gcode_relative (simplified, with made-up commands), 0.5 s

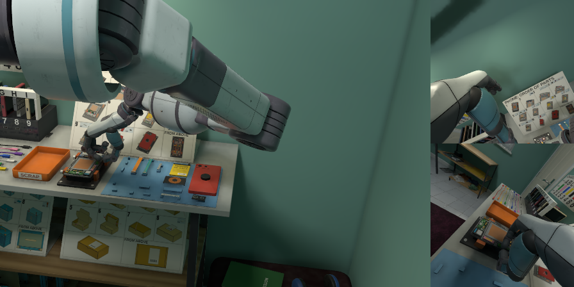R 628 -53 34, 0 1 -100, 16 99 1, 0, tips 24 46 133, 27 70 134, 9 54 93. L 725 -3 509, 0 0 -100, -100 0 0, 119, tips 22 14 152, 30 -130 154, 6 -130 154. Camera -634 -375 707, 91 -1 -42, 2 -100 7

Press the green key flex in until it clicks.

T1 G91 G1 X2.1 Y-0.6 Z10.3
T1 M100 (index) -0.4 2.1 1.2
T2 G91 G1 X0.0 Y-0.2 Z0.0
